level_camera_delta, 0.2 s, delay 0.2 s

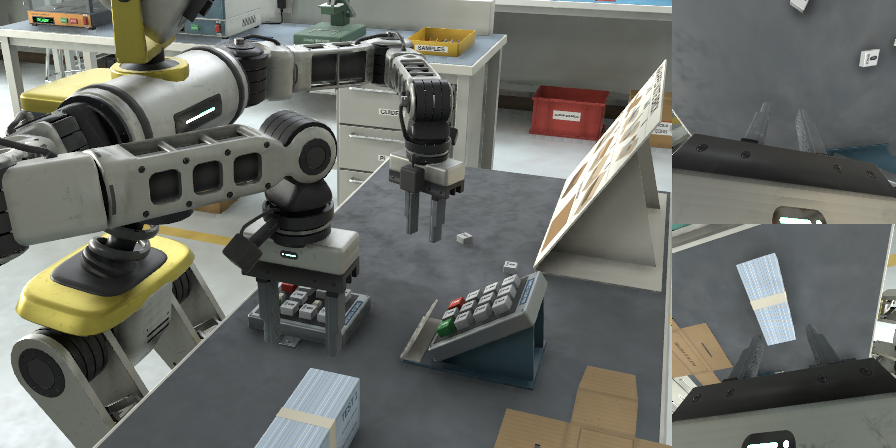R -39 446 703, 0 100 0, -93 0 38, 60. L 134 519 1124, -1 100 0, 72 0 -70, 36. Base. Camera 588, 0 41 91, 100 1 0

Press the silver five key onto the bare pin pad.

R500500500500500500500 L570513582500522499500
